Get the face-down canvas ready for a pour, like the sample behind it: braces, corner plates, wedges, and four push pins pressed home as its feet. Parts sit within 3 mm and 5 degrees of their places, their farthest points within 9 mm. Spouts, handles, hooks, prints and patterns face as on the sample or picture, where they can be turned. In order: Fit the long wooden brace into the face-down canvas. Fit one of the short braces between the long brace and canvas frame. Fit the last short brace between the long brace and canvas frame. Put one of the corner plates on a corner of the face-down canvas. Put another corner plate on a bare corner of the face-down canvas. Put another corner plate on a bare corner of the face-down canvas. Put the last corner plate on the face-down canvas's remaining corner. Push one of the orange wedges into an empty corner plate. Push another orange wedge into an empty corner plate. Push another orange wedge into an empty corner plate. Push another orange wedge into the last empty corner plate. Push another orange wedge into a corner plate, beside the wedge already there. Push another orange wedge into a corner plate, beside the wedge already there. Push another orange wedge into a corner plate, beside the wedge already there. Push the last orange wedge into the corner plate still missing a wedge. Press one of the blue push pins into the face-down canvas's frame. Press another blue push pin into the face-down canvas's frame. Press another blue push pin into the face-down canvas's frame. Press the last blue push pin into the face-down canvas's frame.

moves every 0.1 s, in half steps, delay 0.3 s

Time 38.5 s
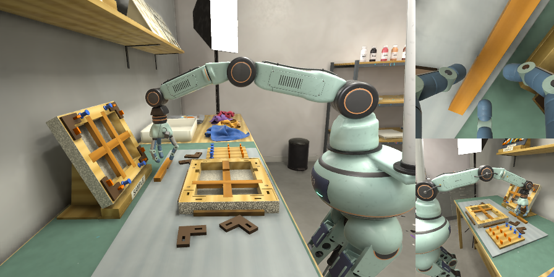C515 R450584498500600499400500507048t500468646i527516646m472516646e532501477

R499512498500498500500
R497526499
R497532499
R497526499
R500518500
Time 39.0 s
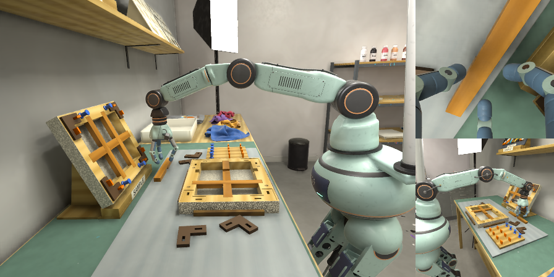C515 R450586498500600500400500507048t500468646i527516646m472516646e532502477

hold
hold
hold
Rt500505500i492496500m508496500
hold
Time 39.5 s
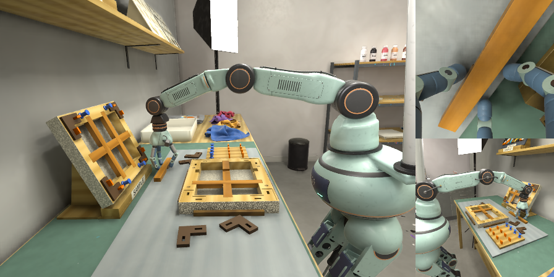C515 R450592498500600500400500506048t500468646i527516646m472516646e531506477

hold
Rt500502500m503498500
Rt500503500i498498500m502498500
Rt500504500i498497500m502497500
Rt500505500i498496500m502496500
Ri498496499
Rt500505498i498496498m502496498
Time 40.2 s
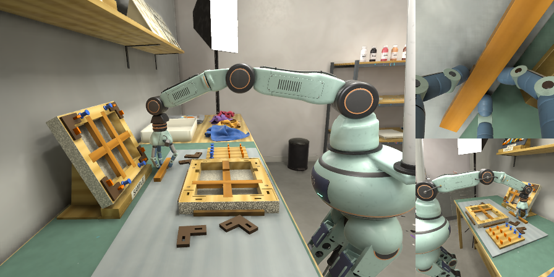C515 R450592498500600500400500506034t500473647i520512647m480512647e531506477

hold
Rt500506496i498496497m502495497
hold
R500498500
R500486500
R504470498500502500500
R519456489502512499500
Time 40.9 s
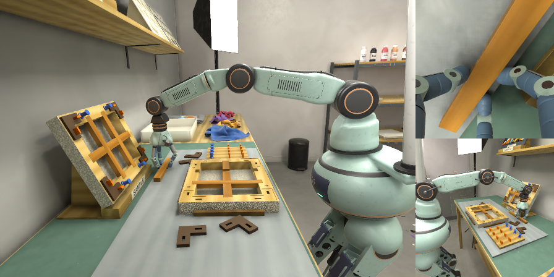C515 R450592498500600500400500506032t500473646i519511646m480511646e531506477

R539450480504524500500
R562452467507538501500
R579462461509550500500
R586470458509556500500
R589476454510556502500
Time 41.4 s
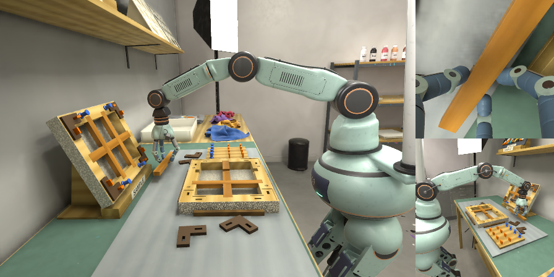C515 R454583496500600501401500516032t500473646i519511645m480511646e534493475

R591482453510556502500
R591486453510556502500
R591490453509558505500
R589492454510558507500
R589494454510556507500
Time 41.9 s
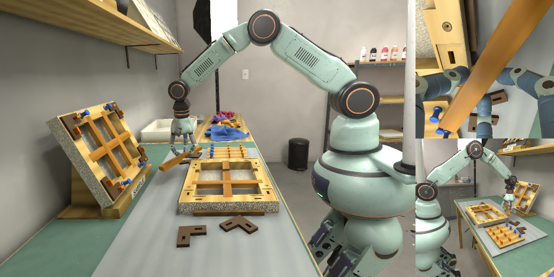C515 R477575484499599510421493561032t500473646i519511645m480511646e549466466

R587498455510556507500
R588502457509556509500
R588504457510556511500
R575510463509548509500
R559516470506538508500
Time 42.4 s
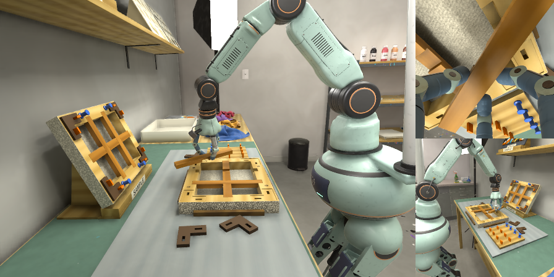C515 R502574472501598519464482592032t500473646i519511645m480511646e563451458

R534520482504524505500
R514522491
R505516496499504498500
hold
hold
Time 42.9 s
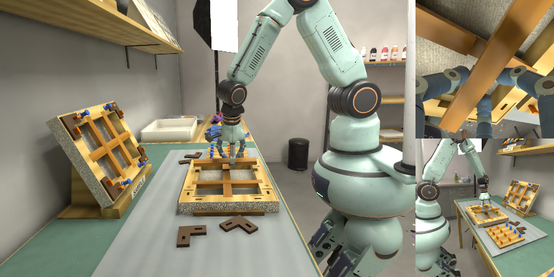C515 R520577463501597526504474596032t500473646i519511645m480511646e570447453

hold
R500502500
R500506500499498498500
R502508499
R502506499497500499500
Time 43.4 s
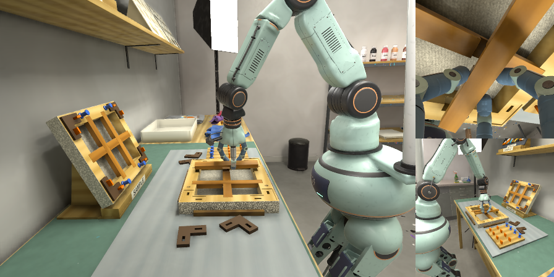C515 R520579462502597526505474597032t500473646i519511645m480511646e568448452

R500506500
R500506500
R498506501
R498504501501498497500
R498502501
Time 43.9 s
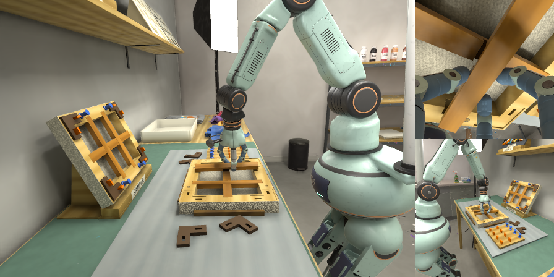C515 R520581462503597524504476597032t500473646i519511645m480511646e567449452

R497502499500500500500
R500502500499500503500
R502502499500500504500
hold
R500500500502500504500
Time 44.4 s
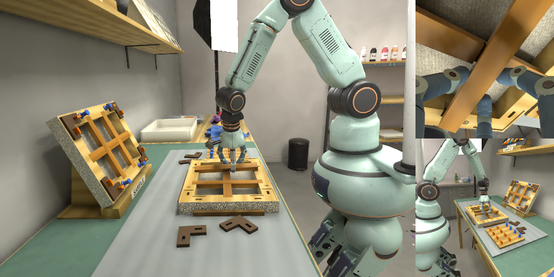C515 R520582462503597525503475597032t500473646i519511645m480511646e566449452

hold
hold
Rt500500501i500500501m500501501
Rt500500501m500500501
Rt500499500i501500500m499500500
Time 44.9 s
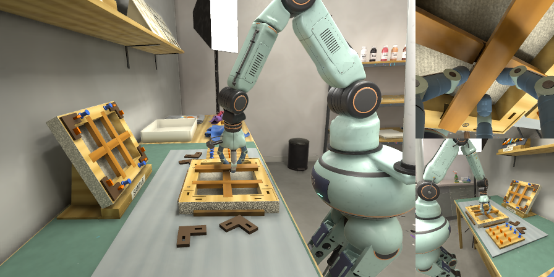C515 R520582462500597525504475597032t500473646i519511645m480511646e567449452

Rt500498499i503501499m497501499
Rt500495499i505502499m495502499
Rt500483500i518510500m484509500
Rt500484500i519511501m482511501
Rt500489500i514508501
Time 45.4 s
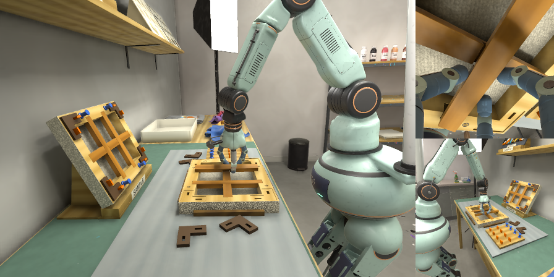C515 R520582462500597525504475597037t500470646i521512645m478512646e567449452

hold
hold
hold
R500498500
R500496500497500499500
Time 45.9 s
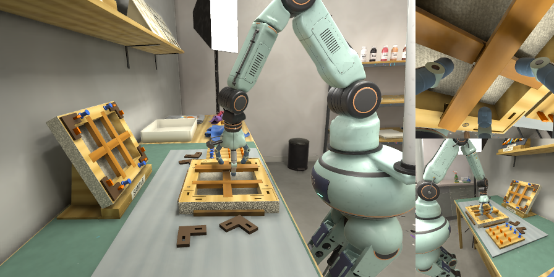C515 R520582462501597525504475597077t500454646i540523647m460523647e567449452

R500488500494500501500
R500480500489500501500
R494476496485500500500
R486480489480500500500
R480488481478500501500
R475496474477500502500
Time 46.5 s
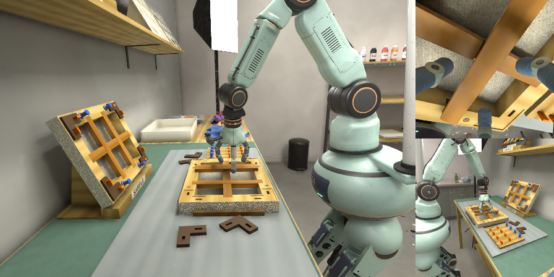C515 R520579462500598519504481598077t500454646i540523647m460523647e569447453

R476502478483500501500
R482502484487500501500
R492502493
hold
R500500500
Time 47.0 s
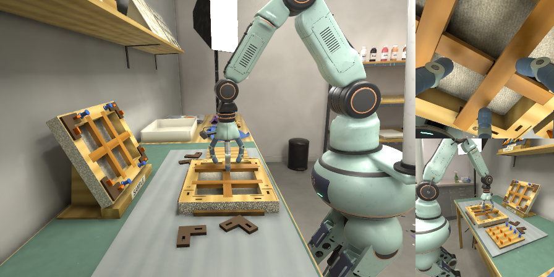C515 R514577456499600502504498600077t500454646i540523647m460523647e569447456

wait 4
R500504500
R501508502
R501510502
R500508500
R500508500
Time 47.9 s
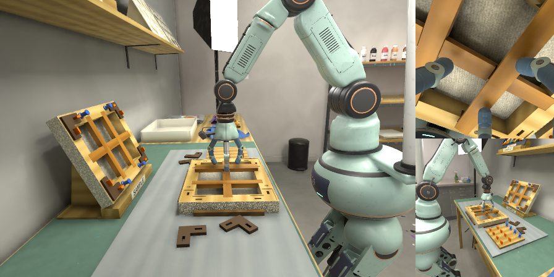C515 R514578455499600500504500600077t500454646i540523647m460523647e569447456

R500514500i501500500
R500518500i501500500m499500500
R499520498
R499520498
R500524500i502500501
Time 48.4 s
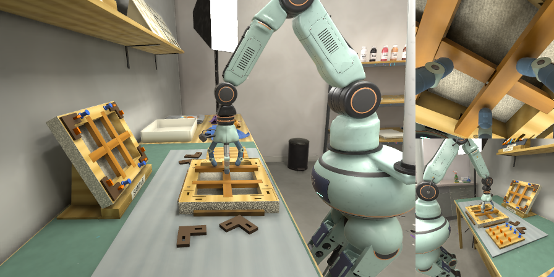C515 R514580456499600500504500600078t500454646i540524646m460524647e567448456

R502524499i502499501
R502524499m500500501
R502522499497500499500
Rt500499501
R499508498
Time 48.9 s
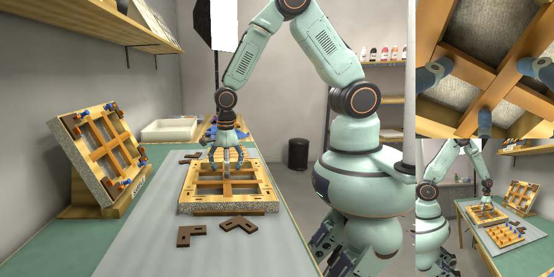C515 R514583456499600501504499600078t500454646i540524646m459524645e564450456

R499492498499500498500
R499478498i501499501
R500468500
R500480500i499500500
hold
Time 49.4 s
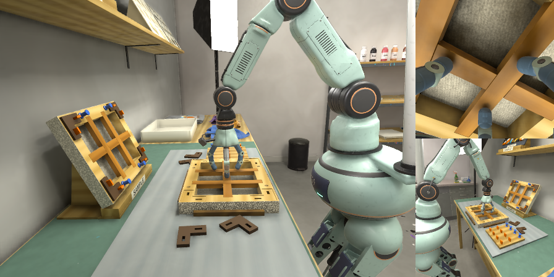C515 R514581456500600500504500600079t500452647i542523647m459524647e566449456

hold
R500500500
hold
Rt500495501i504503501m495502501
Rt500484502i514508502m486508502
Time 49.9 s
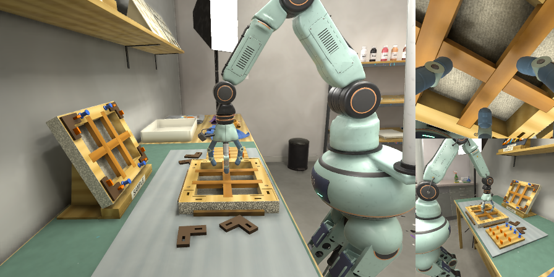C515 R514579456500600500504500600079t500452647i541523647m459524647e568448456

Rt500473501i523514501m476514501
Rt500475499i524514499m476514499
Ri517510497m484509497
Rt500491498
Rt500496499m497502499
hold
